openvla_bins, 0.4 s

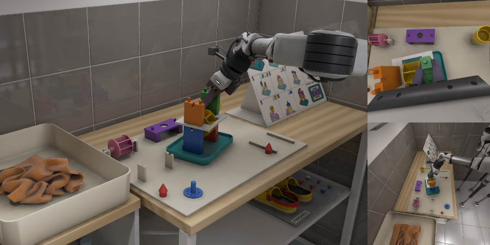R 70 -61 1319, -50 66 56, 49 -32 81, 17. Base. Camera 590, 2 -92 -38

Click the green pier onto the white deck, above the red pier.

127 137 132 128 128 128 0 128 128 128
